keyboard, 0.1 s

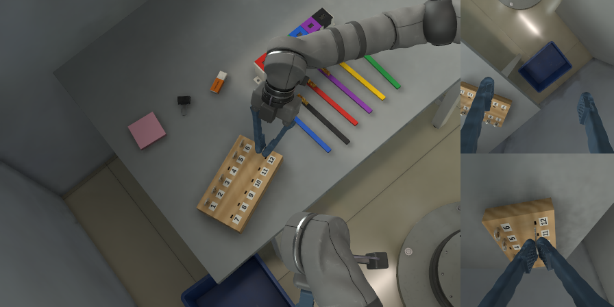R -83 1169 430, -25 87 -43, 86 0 -51, 1. L 14 981 127, 0 100 0, -27 0 -96, 124. Camera 2011, -13 93 34, 99 14 0

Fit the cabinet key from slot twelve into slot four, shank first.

R> a14 r2 s3 x1
